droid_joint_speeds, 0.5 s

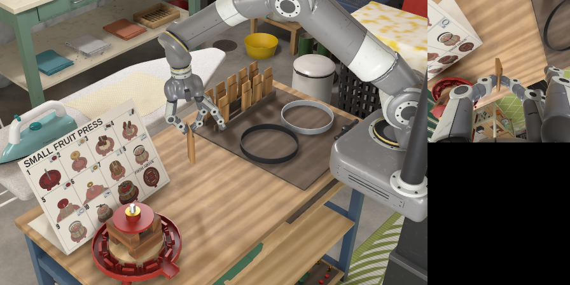R joints -37 44 -21 88 -1 68 112, 601 227 245, -10 -3 -99, -51 -86 7, 2, tips 0 -14 175, 30 101 174, 0 11 178, -30 95 176. Torso joints 930. Base. Camera -435 1197 1266, 55 -57 -61, -72 -69 0

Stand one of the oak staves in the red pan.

[-0.27, 0.13, 0.22, -0.20, -0.18, 0.07, -0.11, 1.00, 0.000, 0.000, 0.000, 0.000, 0.000, 0.000, 0.000, 0.000, 0.000, 0.000, 0.000, 0.000, 0.001, 0.000, 0.000, 0.000]
